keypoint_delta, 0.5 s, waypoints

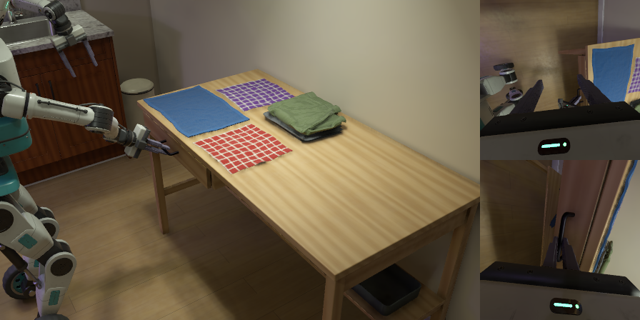R -343 1053 1796, 69 57 44, 48 -82 31, 12. L -666 732 1932, 21 97 14, 81 -26 53, 89. Base. Camera 1771, -1 53 85, 100 2 0

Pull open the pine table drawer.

R328499391505490503494509496 L499499499500501500500501500 B500500500
